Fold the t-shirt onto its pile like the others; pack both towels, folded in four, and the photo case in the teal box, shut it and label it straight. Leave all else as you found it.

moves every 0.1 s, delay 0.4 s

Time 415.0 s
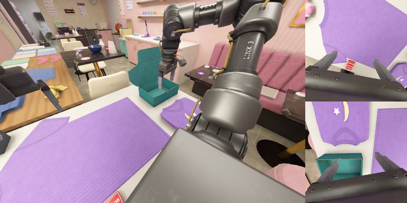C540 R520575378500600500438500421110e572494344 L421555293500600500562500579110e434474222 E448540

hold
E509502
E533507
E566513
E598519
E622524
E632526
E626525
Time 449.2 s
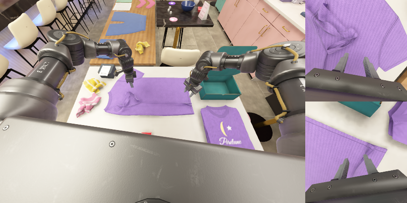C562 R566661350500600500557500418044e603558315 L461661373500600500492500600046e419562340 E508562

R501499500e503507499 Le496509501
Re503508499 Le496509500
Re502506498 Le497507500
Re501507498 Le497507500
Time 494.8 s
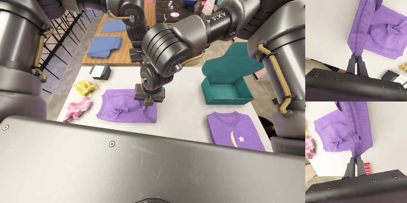C562 R492609303479598506598521498008e561524320 L490609357506600500401506489007e430521339 E508562

R515499500500505500500 L525500499500505500500 B500500523
R515500500500505500500 L525500499500505500500 B500500522
R514500499500505500500 L523499499501505500500 B500500522
R514500499500505500500 L522499498501505500500e523497496 B500500521
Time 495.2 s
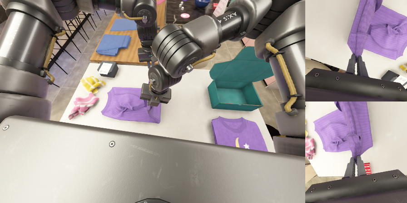C562 R498609303479598508597521490008e566524320 L500609357506600500400506496007e440522339 E508562

R513500499500504500500 L522499497500505500500e522496495 B500500520
R513500498500504500500 L522500497500505500500 B500500519
R513500498500504500500 L522500498500504499500 B500500519
R512500498500504500500 L520500497500504500500 B500500518
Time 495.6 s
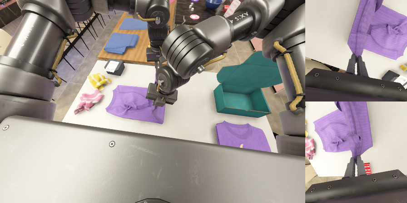C562 R504609303480598509596521483008e571524319 L510609356506600499400506503007e450522338 E508562

R511500499500504500500 L518500497500504500500 B500500516
R511499498500504500500 L517500497500504500500 B500500515
R511499498500504500500 L517500497500504500500 B500500515
R510500498500504500500 L516500496500503500500 B500500514
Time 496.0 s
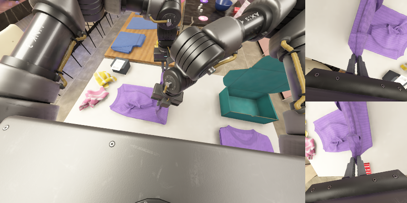C562 R509609302480598510595521478008e575523319 L519609355506600499401506509007e458521336 E508562

R509500498500503500500 L515500496500503500500 B500500512
R508500498500503500500 L514500497500503499500 B500500511
R507500498500503500500 L513500497500503499500 B500500510
R507500498 L511499497500502500500 B500500509
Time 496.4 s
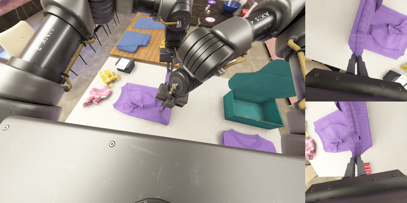C562 R513609302481598511594522472008e578523319 L526609354506600498401506514007e465522334 E508562

R506500498500502500500 L510499497500502500500 B500500507
R506500498500502500500 L509499498501502500500 B500500506
R505500499500502500500 L508500498501502500500 B500500505
R503500499 L506500498500502500500 B500500503
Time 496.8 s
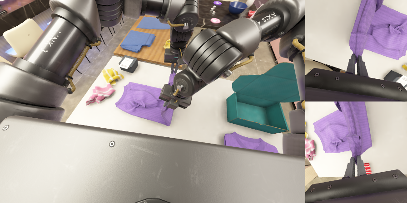C562 R516609301481598512592522468008e580522318 L531609353506600498402507518007e470523332 E508562

R503500499500501500500 L505500499 B500500502
L504500499
R502499500500501500500 L503500499500501500500
L502500498
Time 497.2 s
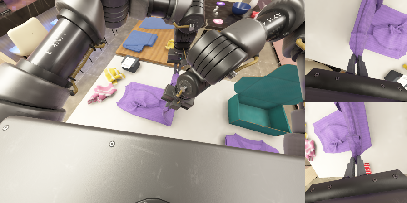C562 R519609301482598513592521466008e582522318 L534609352506600498402506521007e474523330 E508562

R501500499 L502499499
hold
hold
hold
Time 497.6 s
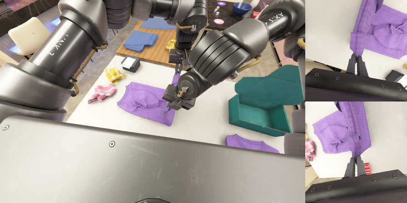C562 R520609300482598513591521465008e582522318 L536609351506600498403506522007e476523329 E508562

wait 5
R486501504501500501500e487492500 L486502504
R472503509503500503500e476492502 L472504509500501499500
R463506512503499504500e472502504 L462507512499501498500
R461509513503499504500e473511506 L460509513499501497500
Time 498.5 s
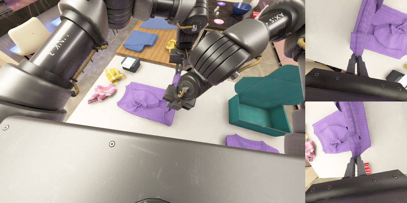C562 R520609300482598513591521465008e583522318 L536609351506600498403506522007e476523329 E508562

R462512512503499504500 L462512512
R465513511504499505500 L465513511500501499500
R466514510504499505500 L466514510500501499500
R466514511504500505500 L466514510500501499500
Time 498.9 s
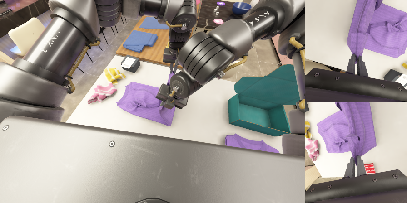C562 R511611303479597515591525466008e575521319 L528611354507600498403507523007e467523333 E508562

R465515511504500504500 L465516511500501499500
R466517511503499504500 L466517511499501498500
R467518510503499504500e481530502 L467519510499501498500
R469519510504500505500e482529501 L468519510
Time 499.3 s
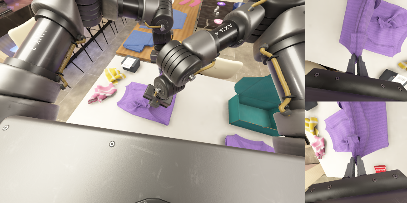C562 R496616308473594519589532468008e564528321 L513616359510600497403510524007e452526338 E508562

R470520509504500505500e483528500 L470520509500501499500
R471521510504499505500 L471521509500502498500
R472522509504499504500 L471523509
R473523509503500504500 L472523509500501499500
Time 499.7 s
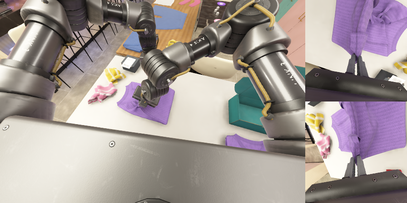C562 R483623312468592523588537470007e556538322 L500622363512599496404512525007e440530340 E508562

R474523508503500505500 L474523508500501499500
R476524507504499505500 L476524507500501498500
R478525506504499505500 L478525507500501498500e485513500
R479525506504499504500 L478526507
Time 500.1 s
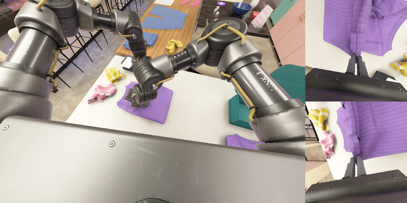C562 R471631317463589527586544473007e549549322 L487631367514599496405514527007e430535341 E508562

R480526507503499503500 L480526507500501499500
R481527506e492530493 L481527505
R483526506e495537491 L483526505
R485527504e496536490 L485527505500501500500
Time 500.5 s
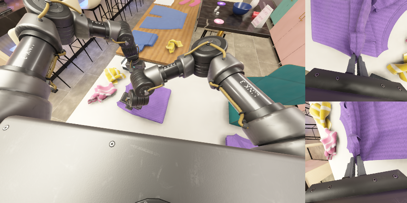C562 R461641320458585531583550476007e545560321 L477641370516599495405516528007e423542341 E508562

R487524503e496531489 L488524504
R491520502501499501500e498526490 L491520503501501500500
R495512501e500517494 L494512501
Re501507498
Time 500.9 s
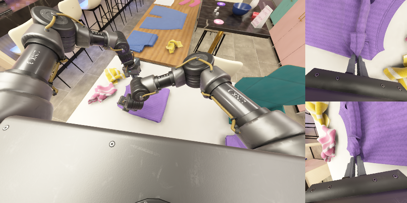C562 R453652322455583533582553478007e541572317 L470652373517598495406517529007e420549341 E508562

hold
R500500500 L500500500
hold
hold
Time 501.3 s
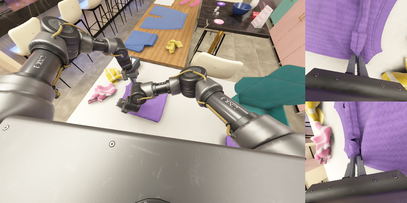C562 R449660323455583533582553479007e540582314 L466660374517598495406517530007e419554341 E508562

hold
L501501501
hold
hold
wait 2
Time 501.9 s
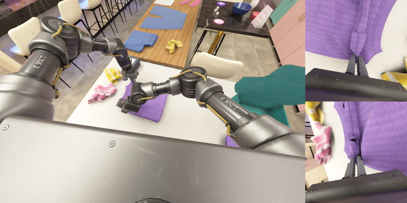C562 R449660324454583533582553479007e540582314 L466660374517599495406517530007e419554341 E508562

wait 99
R499499501500500499507 L500500500500500500508
R497498501499500498518 L500499500499500500520
R497496501 L499498500
R498494501499500498505 L499497501500500500514
R499491500 L499495501
R500488500499500499503 L499491501500500500503
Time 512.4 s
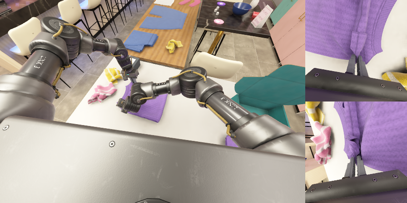C562 R449660324455583533582553479012e540582314 L466660375517599495406517530007e420555341 E508562

R500484500499500499500 L497486500500500501500
R500481500499500499503 L495481501501500502503
R501480499499500499500 L496479500501500503500
R504481499499500498504 L500480500501500504504
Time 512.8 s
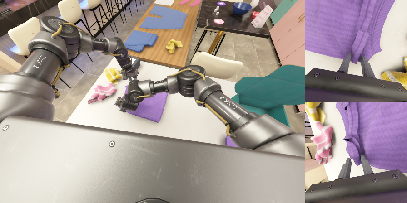C562 R448658324457585532583551478030e538580314 L465659375517598495406517530032e419554340 E508562

R511483496498500497500 L507482498501500504500
R520484494497500496505 L514483496501500504504
R530485490496500494500 L521483493502500505500
R538485488495500493505 L527483492502500506504
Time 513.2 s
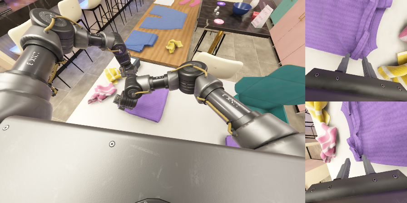C562 R448651324458585530584549477036e537576315 L464652375514599496406515530038e418548340 E508562

R546486485494500492500e520481509 L533484490502500507500
R547488485494500491500e519471510 L534486490502500507500
R532493489496500494500e512475507 L524491492
R514498495
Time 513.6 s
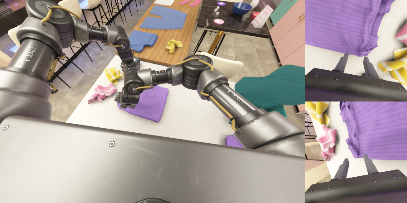C562 R456644322463589527587544476045e540571317 L469645374509600498405509530046e422543341 E508562

L500500500
R498500500499500499500
hold
hold
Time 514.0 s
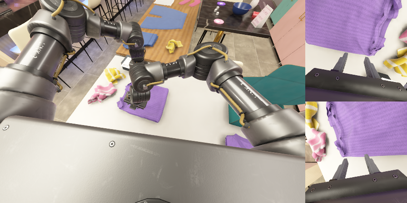C562 R471639316471593521590534473050e547562321 L480640370500600500405500530050e434539342 E508562

R501500500
hold
L500500499
hold
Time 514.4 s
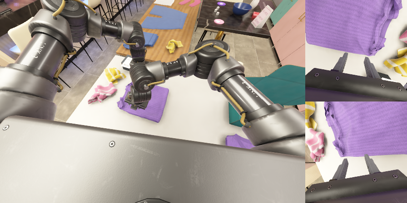C562 R473639316473594520591532473050e548561321 L481640370500600500405500530050e436539342 E508562

L501499500
L501499500
hold
hold
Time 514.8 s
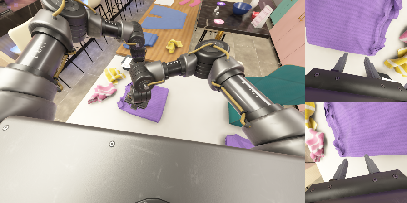C562 R473639316472594520591532473050e548561321 L481640370500600500405500530050e435539342 E508562

B500500496
B500500482
B500500463
L503500500 B500500448
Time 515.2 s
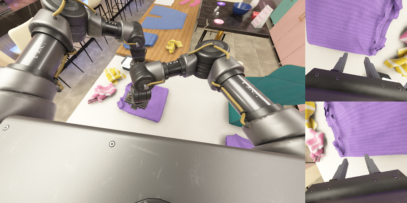C562 R472639316472594520591532473050e547561321 L481640370500600500405500530050e435539342 E508562

R504499500 L504500500500501501500 B500500440
B500500440
B500500446
B500500460
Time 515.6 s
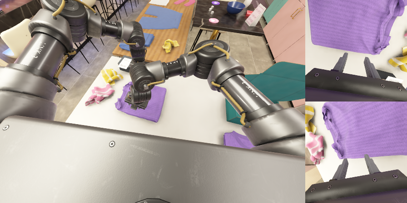C562 R473639316473594520591532473050e548561321 L481640370501600500405501530050e436539342 E508562

B500500479
R498501500
R497501500 L497500500
hold
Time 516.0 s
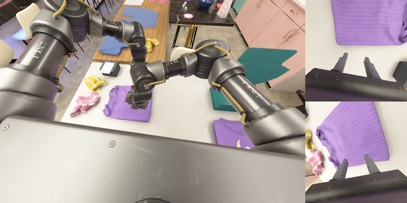C562 R473639316472594520591533473050e547561321 L481640370500600500405500531050e435539342 E508562

hold
hold
hold
hold
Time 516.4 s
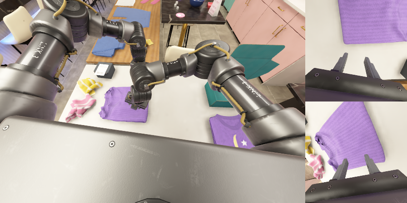C562 R473639316472594520591532473050e548561321 L481640370500600500405500531050e436539342 E508562

hold
hold
hold
R500501500e500499499 Le501499500
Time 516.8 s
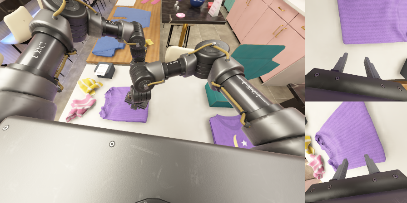C562 R472639316472594520591532473050e547561321 L481640370500600500405500531050e435539342 E508562

R500501500e500498499 L500501500e502497501
Re501497498 Le503496501
Re501496498 Le503496501
Re501495497 Le503495501
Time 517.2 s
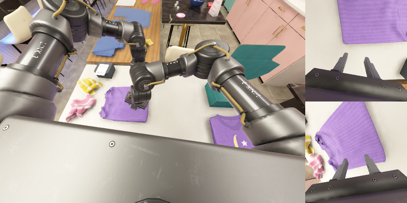C562 R472639316472594520591532473050e547561321 L481640370500600500405500531050e436539342 E508562

Re501495497 Le504495501
Re501494497 Le504494500
Re501494497 Le504495500
Re501494496 Le504495500
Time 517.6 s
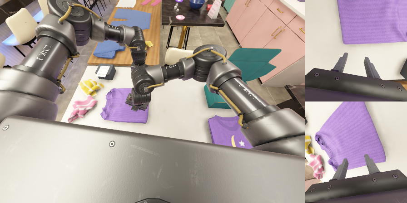C562 R472645316472594520591532473050e548565320 L481645370500600500405500531050e437543342 E508562

Re501495496 L500499500e504495500
Re501495497 Le503496499
R500499500
R500498500e501497499 Le501497500
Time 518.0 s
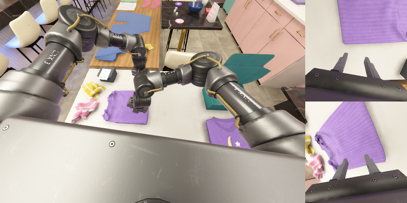C562 R472653316473594520591532473050e548571319 L481654370500600500405500531050e438549342 E508562

L500499500
hold
hold
hold
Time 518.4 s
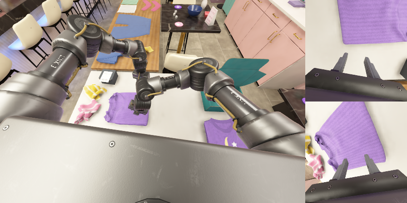C562 R472660316472594520591532473050e548576318 L481660370500600500405500531050e440554342 E508562

hold
hold
R510509492497497494500 L506508493500495500500
R521518485494493488500 L512517485500490500500
R526523480492491485500 L516522480500488500500
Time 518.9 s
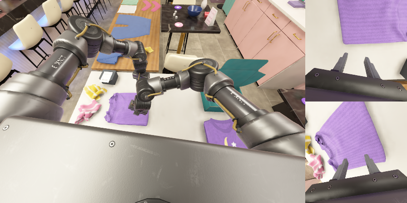C562 R472660316472594520591532473050e548576318 L481661370500600500405500531050e440554342 E508562

R526522480492491486500 L516521481500487500500
R526522480491491486500 L516521482500487500500
R525520482492491487500 L515520483500488500500
R516513488494494491500 L511513488500492500500
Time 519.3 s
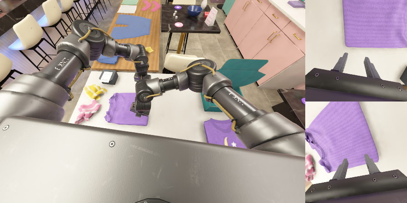C562 R478665312481597514595522477050e547577317 L484665366500600500403500523050e441557342 E508562

R507505495
hold
hold
hold
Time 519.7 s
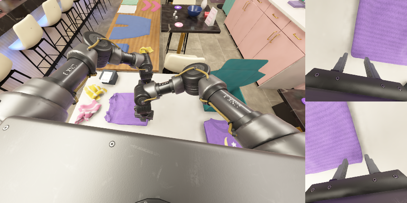C562 R487674305498600501599502488050e543580316 L490674359500600500400500506050e445565340 E508562

L500500500
hold
R501499501
hold
hold
R500500500
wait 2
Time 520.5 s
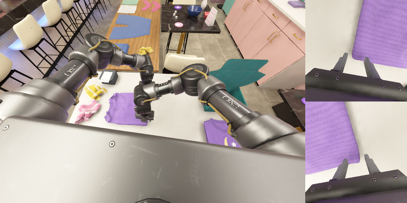C562 R488674304500600500599500488050e542580315 L491674359500600500400500505050e446567340 E508562

R498509498500499500497 L498509498500500500497
R496518497500499500496 L496518496500500500496
R496521497500499500500 L496521496
R497517499 L497516498
R498512499 L499512498
R499509499 L500510499
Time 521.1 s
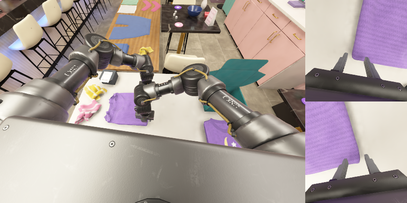C562 R488675304500600500599500489050e542581315 L490675359500600500400500505050e446567340 E508562

R500507499 L500508500
R500507499 L500506500
R500505500e502509496 L500504500
R500503500e504510496 L500503500
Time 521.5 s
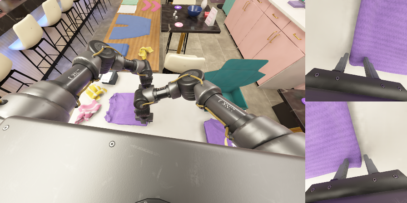C562 R487682304500600500599500489046e540585312 L489682357500600500400500505046e446573338 E508562

L500502500
hold
hold
R500502500
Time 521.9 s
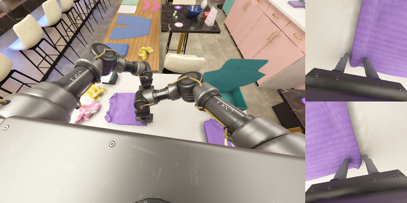C562 R487685303500600500599500490046e540588311 L489685357500600500400500505046e447575338 E508562

R500502500500499499494 L500501500500500500494
R499502500 L499501500
R498502500500500500488 L497501500500500499487
R497502500 L496501500
R498502501500500499490 L497501500500500499490
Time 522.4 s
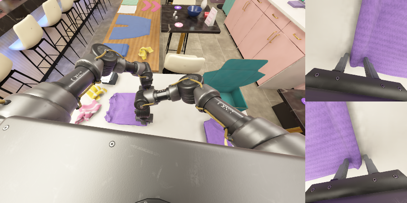C562 R487685304500600500599500490046e541589311 L489685357500600500400500505046e447575338 E508562

R497501501500500499490 L497501500500500500490
R498502500500500499493 L497501500500500500495
R497502500 L496502500
R497502500500500500493 L496502501500500500492
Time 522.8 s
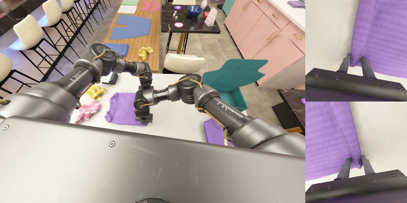C562 R486685304499600500599501490034e540589311 L488685357500600500400500505033e446575338 E508562

R497502501 L496502501
R497502500500500500493 L496501501500500500493
R496502500500500500493 L495501501500500500493
R495502501 L494502501
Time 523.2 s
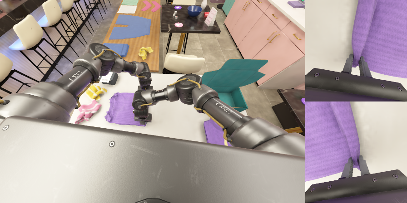C562 R485685304500600500599500490019e538589310 L487685357500600500400500505019e445575338 E508562

hold
hold
hold
hold
